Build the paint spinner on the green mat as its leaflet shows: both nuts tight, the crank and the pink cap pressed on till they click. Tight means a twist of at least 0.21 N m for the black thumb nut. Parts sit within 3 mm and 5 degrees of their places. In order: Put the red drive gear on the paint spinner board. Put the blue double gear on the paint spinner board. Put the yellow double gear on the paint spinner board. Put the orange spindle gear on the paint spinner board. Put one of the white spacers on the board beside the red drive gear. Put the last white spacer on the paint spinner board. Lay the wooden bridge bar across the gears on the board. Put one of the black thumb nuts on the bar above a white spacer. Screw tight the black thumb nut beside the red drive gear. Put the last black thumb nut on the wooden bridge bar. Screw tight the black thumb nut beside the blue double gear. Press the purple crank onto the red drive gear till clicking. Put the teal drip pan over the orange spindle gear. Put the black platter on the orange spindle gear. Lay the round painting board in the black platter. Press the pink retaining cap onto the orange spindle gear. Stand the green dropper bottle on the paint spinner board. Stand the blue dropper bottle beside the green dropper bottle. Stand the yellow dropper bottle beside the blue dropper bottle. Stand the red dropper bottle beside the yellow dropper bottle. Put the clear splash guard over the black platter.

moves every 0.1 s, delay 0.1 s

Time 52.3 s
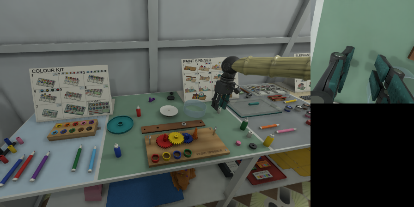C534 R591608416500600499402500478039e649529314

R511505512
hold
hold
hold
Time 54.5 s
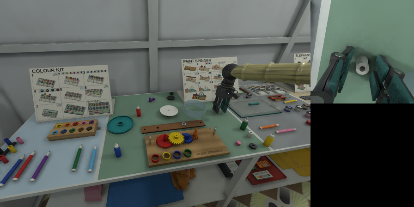C534 R596618422501600500402501482037e648532318

hold
R499499499
hold
hold
R496486498e501498497
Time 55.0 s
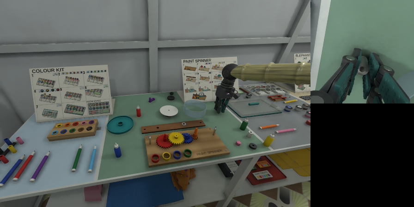C534 R596618422501600500402501482015e648532318

R490474494e501494494
R478469486
R466472479
R458479474e494484495
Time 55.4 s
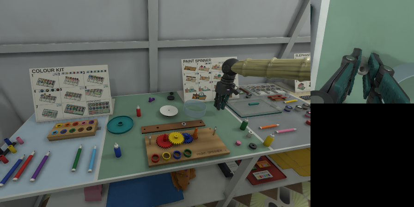C534 R592610419500600501402500482015e648529316

R455488472e494487498
R454493472e492487501
R453495472e490486502
R453495471e488485503
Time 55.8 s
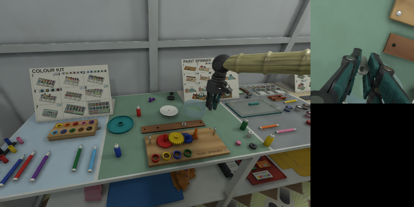C534 R573604408501600501402501482015e645522315

R453495471e486484504
R453495471e484483505
R453496471e482483506
R453495471e480482507
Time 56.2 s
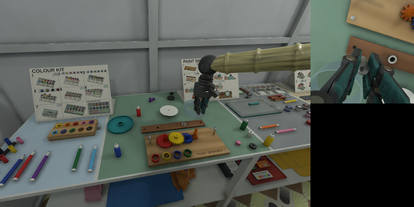C534 R553602395501600501402501482015e638515316

R453495471e477481508
R453495471e475481508
R453496471e473481509
R453496471e471481509
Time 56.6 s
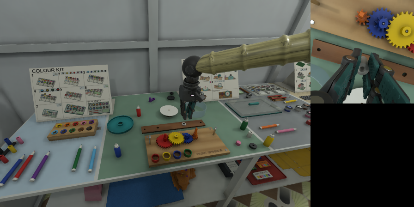C534 R531599381501600501402502482015e625504321

R453496471e469481509
R453495471e467481509
R453495471e466481508
R453497472e464482508
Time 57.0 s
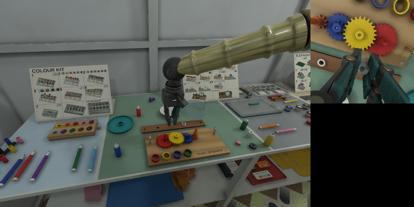C534 R513598370502600501402502482015e614497323

R455499473e463484508
R463503478e469489508
R474507484e478494507
R487506492e489498505
